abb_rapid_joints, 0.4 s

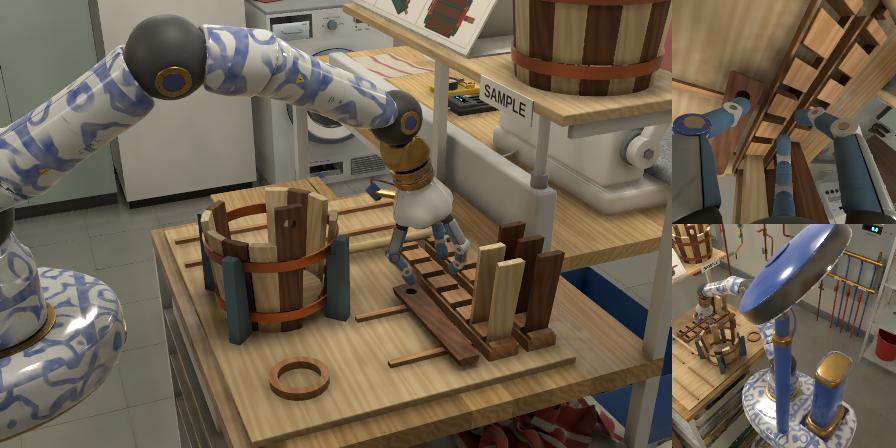R joints 26 49 31 76 -30 44 14, 694 -75 965, 31 0 -95, 95 -5 31, 49, tips 0 -51 147, 20 11 147, -20 11 147. Torso joints 572. Base. Camera 172 -1031 1565, 31 84 -44, 93 -36 -2
MoveAbsJ [25.6,49.4,30.8,75.7,-30.1,44.2,13.7], vmax, fine, tool0;
g_MoveTo 48.8;
Set_thumb [0.0,-51.3,147.2];
Set_index [20.0,11.4,146.8];
Set_middle [-19.9,11.3,146.7];
Set_torso [572.1];
Set_base [0.0,0.0,0.0];

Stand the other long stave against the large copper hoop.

MoveAbsJ [25.2,49.3,30.2,76.4,-30.7,43.1,14.4], vmax, fine, tool0;
g_MoveTo 48.9;
Set_thumb [0.0,-51.2,147.2];
Set_middle [-20.3,11.3,146.8];
Set_base [0.0,0.1,0.0];
